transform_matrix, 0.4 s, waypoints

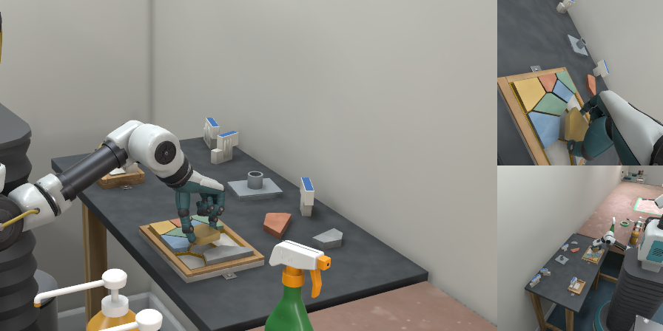R 416 -269 58, 8 -21 -97, 95 32 1, 32, tips 14 14 124, 15 78 125, 7 45 64, -10 42 57, -22 41 52. Camera -383 -1501 764, 55 75 -36, 82 -58 4
matrix: -0.310 0.948 0.076 0.416 0.924 0.319 -0.210 -0.269 -0.223 0.005 -0.975 0.058; gripper: 0.032; thumb: 0.014 0.014 0.124; index: 0.015 0.078 0.125; middle: 0.007 0.045 0.064; ring: -0.010 0.042 0.057; little: -0.022 0.041 0.052

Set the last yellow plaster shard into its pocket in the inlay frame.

matrix: -0.310 0.948 0.077 0.416 0.924 0.319 -0.210 -0.269 -0.223 0.006 -0.975 0.055; gripper: 0.017; thumb: 0.016 0.022 0.124; index: 0.016 0.071 0.124; ring: -0.011 0.042 0.057; little: -0.021 0.041 0.052
